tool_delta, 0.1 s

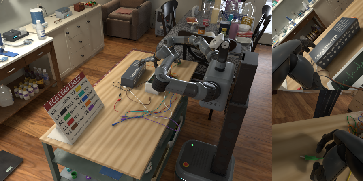R 392 1106 2068, 28 95 17, 24 10 -96, 11, tips 17 27 108, 26 66 109, 6 44 75, -13 40 66. L 103 930 1635, -6 100 5, 79 8 -60, 96, tips 17 31 111, 31 -123 112, 6 -125 112, -20 -125 109. Base. Camera 1129, 0 57 82, 100 0 0

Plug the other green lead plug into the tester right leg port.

R500500500500500500499t500500500i500500500m500500500r500500499 L554508524495499488500t500500500i500500500m500500500r500500500 B500500500
